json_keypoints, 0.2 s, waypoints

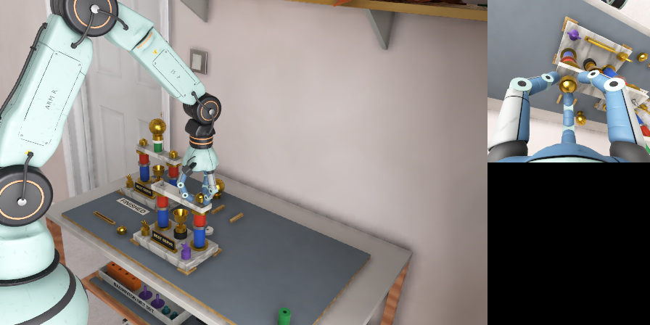R 395 -110 200, 0 0 -100, 16 99 0, 34, tips 0 -25 147, 22 12 146, -22 12 147. Base. Camera -352 -782 754, 74 53 -41, 60 -80 6
{"arm": {"points": [394.9, -110.7, 319.6, 390.8, -137.2, 199.5, 399.5, -83.6, 199.7], "thumb": [0.0, -25.0, 146.6], "index": [21.6, 12.4, 146.3], "middle": [-22.3, 12.4, 146.6]}, "base": [0.0, 0.0, 0.000]}

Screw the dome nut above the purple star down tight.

{"arm": {"points": [394.9, -110.1, 319.4, 403.0, -136.5, 199.5, 387.4, -84.3, 199.4], "thumb": [0.0, -24.4, 146.8], "index": [21.2, 12.0, 146.6], "middle": [-22.0, 12.4, 146.6]}, "base": [0.0, -0.2, 0.000]}
